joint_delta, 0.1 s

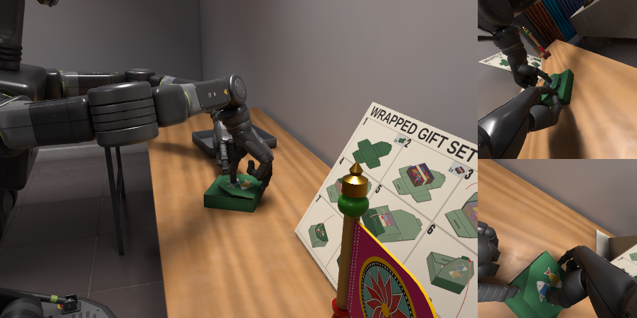R joints 120 45 -106 93 82 -77 69, 593 -239 808, -27 10 -96, 90 -32 -29, 35, tips 15 15 125, 15 87 126, 6 44 70, -10 41 62, -21 39 56. L joints 100 12 -89 66 123 -53 -52, 579 -106 787, -1 -21 -98, 5 98 -21, 0, tips 33 -78 95, 29 -110 121, 6 -40 64, -10 -38 58, -22 -37 55. Torso joints 129. Base. Camera 299 -1102 1211, 28 89 -35, 95 -31 -2

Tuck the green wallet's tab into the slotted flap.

R501500501501502499499504t500494500i501498500m500500497r500500497l500501499 L504495485499488501513500t500500500i497508503m500500501r500500500l500500501 B500500500
